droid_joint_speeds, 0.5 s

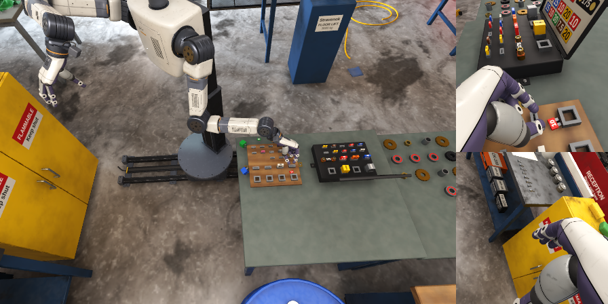R joints 113 18 -85 100 -103 93 -98, 522 19 1380, 0 0 -100, 100 0 0, 96, tips 15 -12 123, 21 106 124, 4 106 125, -13 107 122, -28 104 102. L joints 17 2 117 106 -2 -51 29, -12 695 947, 32 46 -83, 79 -61 -4, 3, tips 15 -34 125, 16 -60 126, 6 -44 75, -10 -40 66, -22 -39 60. Torso joints 892. Base. Camera 585 880 2019, -35 -36 -86, -67 74 -4

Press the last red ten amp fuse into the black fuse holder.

[0.00, 0.00, 0.00, 0.00, 0.00, 0.00, 0.00, 0.00, 0.000, 0.000, 0.000, 0.000, 0.000, 0.000, 0.000, 0.000, 0.000, 0.000, 0.000, 0.000, 0.000, 0.000, 0.000, 0.05, 0.02, 0.03, -0.03, -0.04, 0.02, 0.06, 0.97, 0.000, 0.000, 0.000, 0.000, 0.000, 0.000, 0.000, 0.000, 0.000, 0.000, 0.000, 0.000, 0.000, 0.000, 0.000, 0.000, 0.000, 0.000, 0.000]
